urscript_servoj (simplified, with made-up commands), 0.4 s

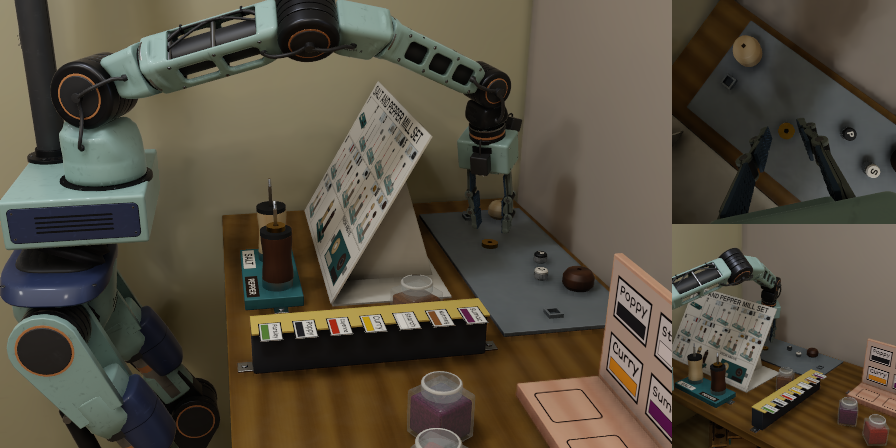R joints 21 68 44 62 -36 52 -36, 721 58 64, 17 21 -96, 79 -61 1, 46. Torso joints 374. Base. Camera 235 -1287 599, 13 92 -36, 99 -14 -1
servoj([0.3647, 1.1942, 0.7695, 1.0861, -0.6241, 0.9034, -0.6279])
rq_move(170)
set_torso([0.374])
set_base([0.000, 0.000, 0.0000])

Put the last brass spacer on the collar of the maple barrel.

servoj([0.3553, 1.2400, 0.7492, 1.0727, -0.6326, 0.8662, -0.6367])
